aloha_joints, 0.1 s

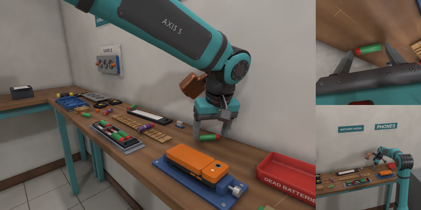R joints -3 7 107 19 59 -72, 726 98 27, 12 28 -95, -91 41 0, 80. Camera 343 -256 271, 48 83 -28, 86 -51 -4
[-0.054, 0.120, 1.871, 0.329, 1.026, -1.254, 0.73]

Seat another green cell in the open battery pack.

[-0.056, 0.122, 1.874, 0.331, 1.020, -1.255, 0.73]
